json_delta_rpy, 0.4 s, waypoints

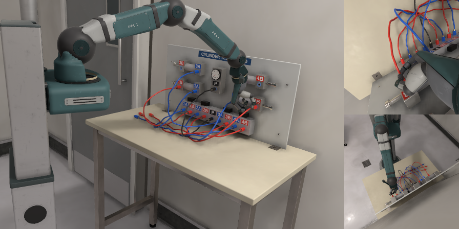R 783 6 1007, 64 -44 -63, -29 62 -73, 0, tips 18 36 105, 19 51 108, 6 45 63. Base. Camera -117 -1029 1396, 43 85 -31, 90 -43 5

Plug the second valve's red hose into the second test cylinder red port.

{"arm": {"position": {"x": 0.1, "y": -2.9, "z": 0.4}, "rotation": {"roll": -0.1, "pitch": 0.3, "yaw": 0.1}, "thumb": {"thumb_x": 3.0, "thumb_y": 24.5, "thumb_z": -16.3}, "index": {"index_x": 5.9, "index_y": -21.9, "index_z": -19.6}, "middle": {"middle_x": 0.0, "middle_y": 0.0, "middle_z": -0.1}}, "base": {"forward": 0.1, "left": 0.0, "turn_left": 0.0}}
